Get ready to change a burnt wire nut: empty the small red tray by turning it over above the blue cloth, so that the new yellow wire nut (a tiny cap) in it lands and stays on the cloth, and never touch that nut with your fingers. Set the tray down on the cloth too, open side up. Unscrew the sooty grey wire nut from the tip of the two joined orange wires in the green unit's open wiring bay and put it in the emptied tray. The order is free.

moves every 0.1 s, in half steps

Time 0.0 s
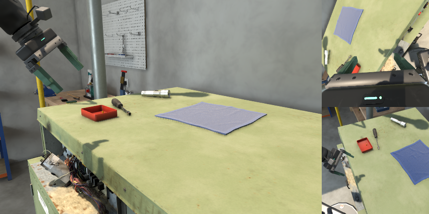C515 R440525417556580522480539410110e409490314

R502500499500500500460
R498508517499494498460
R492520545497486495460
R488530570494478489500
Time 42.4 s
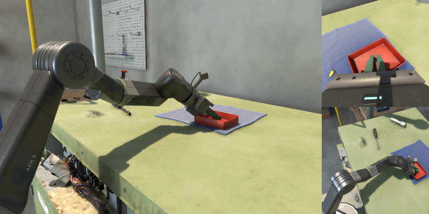C515 R553569465575562523529500404009e447513387

R499498498
hold
hold
hold
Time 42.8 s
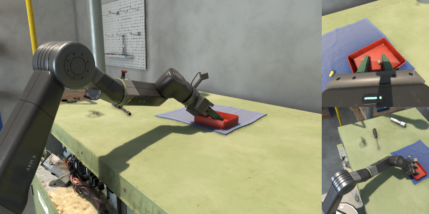C515 R553569465575562523530500404037e447513387

hold
R488476495
R475452491
R461434487
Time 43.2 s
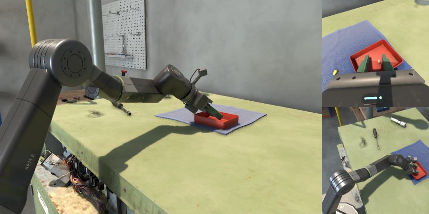C515 R552566465575562523529500404037e445511386

R453430485
R451430485
R453434485
R458444486
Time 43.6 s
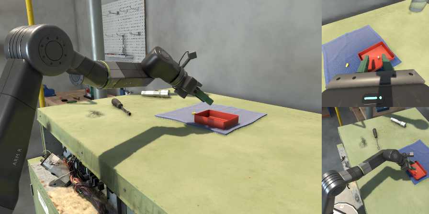C515 R542552462575562523530500404037e437504379

R468458488
R485478492
hold
hold
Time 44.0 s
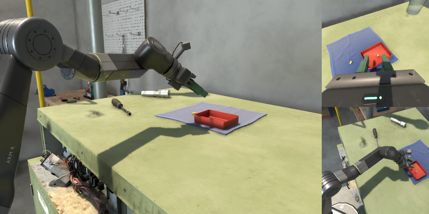C515 R537545460575562523529500404037e434502377

hold
hold
hold
hold
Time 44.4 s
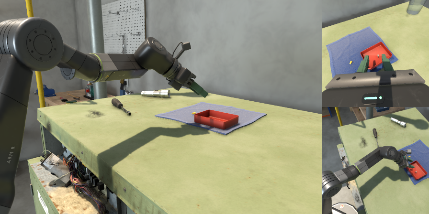C515 R537545460575562523529500404037e434502377

hold
hold
hold
hold
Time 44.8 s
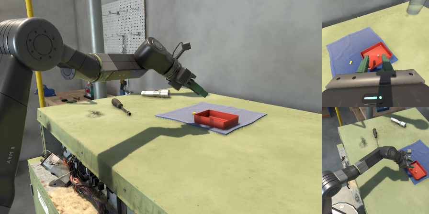C515 R537545460575562523529500404037e434502377

done
